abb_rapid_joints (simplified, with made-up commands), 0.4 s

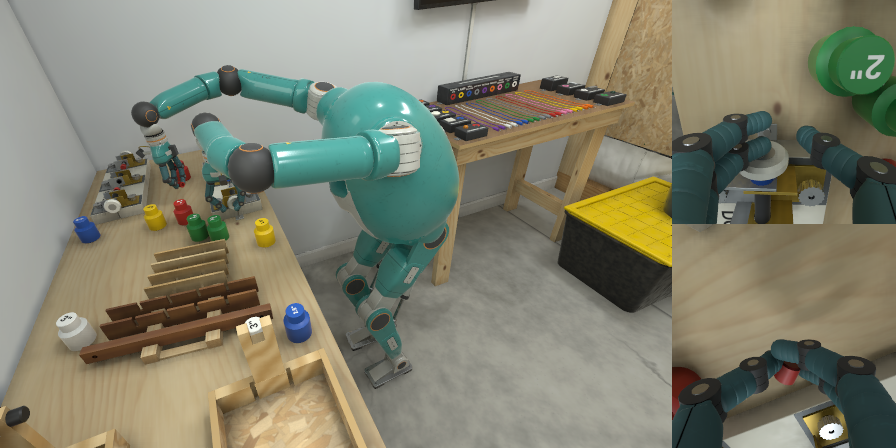R joints 119 65 -95 72 -72 86 -36, 599 -287 926, -5 -3 -100, -39 -92 4, 0, tips 0 -9 144, 12 -2 141, -12 18 148. L joints 118 32 -75 91 -83 90 83, 459 -52 925, 0 0 -100, 100 -3 0, 20, tips 0 19 146, 12 -18 147, -12 -18 147. Torso joints 406. Base. Camera 467 878 1443, -27 -77 -57, -92 38 -7
T_ROB_R: MoveAbsJ [119.1,64.7,-94.9,72.2,-72.0,86.2,-36.3], v10, fine, tool0;
T_ROB_R: g_MoveTo 0.0;
T_ROB_R: Set_thumb [0.0,-9.0,143.6];
T_ROB_R: Set_index [11.5,-1.6,140.5];
T_ROB_R: Set_middle [-11.5,17.8,147.9];
T_ROB_L: MoveAbsJ [118.2,32.3,-75.3,91.0,-82.8,90.1,82.5], v10, fine, tool0;
T_ROB_L: g_MoveTo 19.6;
T_ROB_L: Set_thumb [0.0,18.9,145.6];
T_ROB_L: Set_index [11.5,-17.9,146.9];
T_ROB_L: Set_middle [-11.5,-17.7,146.7];
Set_torso [406.0];
Set_base [0.0,0.0,0.0];

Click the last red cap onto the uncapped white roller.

T_ROB_R: MoveAbsJ [126.7,68.7,-98.5,87.2,-59.1,94.9,3.3], v300, fine, tool0;
T_ROB_R: Set_thumb [0.0,10.6,133.1];
T_ROB_R: Set_index [11.5,-4.6,139.1];
T_ROB_R: Set_middle [-11.5,-10.8,134.9];
T_ROB_L: MoveAbsJ [118.5,32.4,-75.3,91.0,-82.7,90.2,82.6], v10, fine, tool0;
T_ROB_L: g_MoveTo 20.4;
T_ROB_L: Set_thumb [0.0,19.2,145.7];
T_ROB_L: Set_index [11.5,-17.7,147.0];
T_ROB_L: Set_middle [-11.5,-17.6,146.7];
Set_torso [404.8];
